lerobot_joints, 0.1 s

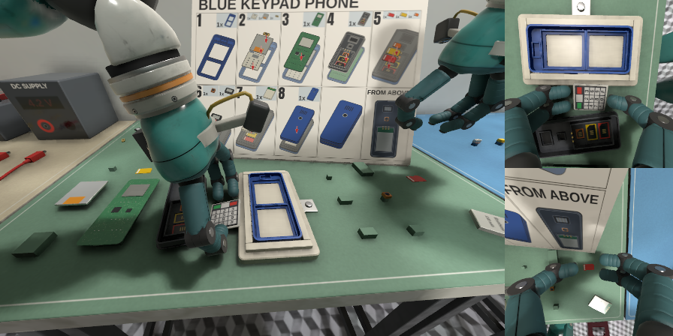R joints 15 90 -5 131 -102 85 -27, 350 -389 78, 18 -8 -98, -30 -96 2, 27, tips 0 -23 130, 12 21 131, -12 21 131. L joints 78 30 -69 107 -104 79 -110, 353 -56 4, -7 -25 -97, -94 33 -1, 47, tips 0 33 130, 12 -32 130, -12 -31 131. Torso joints 470. Base. Head -21 34. Camera 190 -31 189, 77 -29 -56, -36 -93 0
{"right_j1.pos": 15.3, "right_j2.pos": 89.7, "right_j3.pos": -4.7, "right_j4.pos": 130.9, "right_j5.pos": -102.4, "right_j6.pos": 85.2, "right_j7.pos": -27.0, "right_grip.pos": 21, "right_thumb_x.pos": 0.0, "right_thumb_y.pos": -22.6, "right_thumb_z.pos": 129.5, "right_index_x.pos": 11.5, "right_index_y.pos": 21.3, "right_index_z.pos": 130.6, "right_middle_x.pos": -11.5, "right_middle_y.pos": 21.3, "right_middle_z.pos": 130.6, "left_j1.pos": 77.5, "left_j2.pos": 30.2, "left_j3.pos": -69.1, "left_j4.pos": 106.7, "left_j5.pos": -104.1, "left_j6.pos": 79.1, "left_j7.pos": -110.1, "left_grip.pos": 38, "left_thumb_x.pos": 0.0, "left_thumb_y.pos": 33.0, "left_thumb_z.pos": 129.8, "left_index_x.pos": 11.5, "left_index_y.pos": -31.5, "left_index_z.pos": 130.4, "left_middle_x.pos": -11.5, "left_middle_y.pos": -31.4, "left_middle_z.pos": 130.6, "t1.pos": 470.4, "forward.pos": 0.0, "left.pos": 0.0, "turn_left.pos": 0.0, "pan.pos": -20.9, "tilt.pos": 34.3}

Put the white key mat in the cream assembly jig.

{"right_j1.pos": 15.3, "right_j2.pos": 89.8, "right_j3.pos": -4.7, "right_j4.pos": 130.9, "right_j5.pos": -102.3, "right_j6.pos": 85.2, "right_j7.pos": -27.0, "right_grip.pos": 22, "right_thumb_x.pos": 0.0, "right_thumb_y.pos": -23.1, "right_thumb_z.pos": 129.2, "right_index_x.pos": 11.5, "right_index_y.pos": 21.2, "right_index_z.pos": 130.9, "right_middle_x.pos": -11.5, "right_middle_y.pos": 21.2, "right_middle_z.pos": 130.9, "left_j1.pos": 77.5, "left_j2.pos": 30.1, "left_j3.pos": -69.1, "left_j4.pos": 106.6, "left_j5.pos": -104.2, "left_j6.pos": 79.1, "left_j7.pos": -110.0, "left_grip.pos": 35, "left_thumb_x.pos": 0.0, "left_thumb_y.pos": 28.9, "left_thumb_z.pos": 129.8, "left_index_x.pos": 11.5, "left_index_y.pos": -29.1, "left_index_z.pos": 130.5, "left_middle_x.pos": -11.5, "left_middle_y.pos": -29.0, "left_middle_z.pos": 130.5, "t1.pos": 470.4, "forward.pos": 0.0, "left.pos": 0.0, "turn_left.pos": 0.0, "pan.pos": -20.9, "tilt.pos": 34.3}
